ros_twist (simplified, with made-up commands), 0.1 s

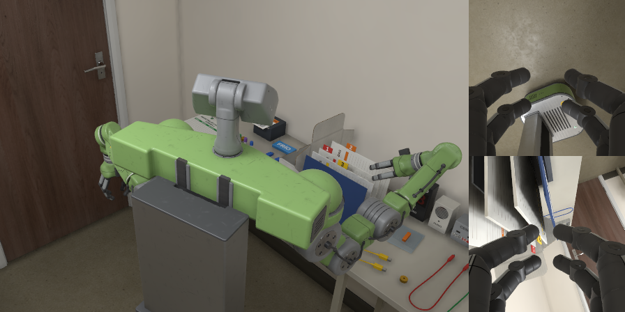R 654 -199 288, 13 76 -63, -89 37 27, 13, tips 18 -15 147, 18 14 146, -18 14 146, -18 -14 147. L 234 622 106, 0 0 -100, 90 -44 0, 33, tips 18 25 147, 18 -25 147, -18 -25 147, -18 25 147. Base. Camera -706 -483 1198, 71 44 -55, 55 -84 2

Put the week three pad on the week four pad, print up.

right_twist: {linear: {x: 0.048, y: -0.041, z: -0.108}, angular: {x: -0.13, y: -0.23, z: 0.30}}
right_gripper: {position: 0.013}
right_thumb: {thumb_x: 0.000, thumb_y: 0.000, thumb_z: 0.000}
right_index: {index_x: 0.000, index_y: 0.000, index_z: 0.000}
right_middle: {middle_x: 0.000, middle_y: 0.000, middle_z: 0.000}
right_ring: {ring_x: 0.000, ring_y: 0.000, ring_z: 0.000}
left_twist: {linear: {x: 0.000, y: 0.000, z: 0.000}, angular: {x: 0.00, y: 0.00, z: 0.00}}
left_gripper: {position: 0.034}
left_thumb: {thumb_x: 0.000, thumb_y: 0.000, thumb_z: 0.000}
left_index: {index_x: 0.000, index_y: 0.000, index_z: 0.000}
left_middle: {middle_x: 0.000, middle_y: 0.000, middle_z: 0.000}
left_ring: {ring_x: 0.000, ring_y: 0.000, ring_z: 0.000}
cmd_vel: {linear: {x: 0.000, y: 0.000}, angular: {z: 0.00}}
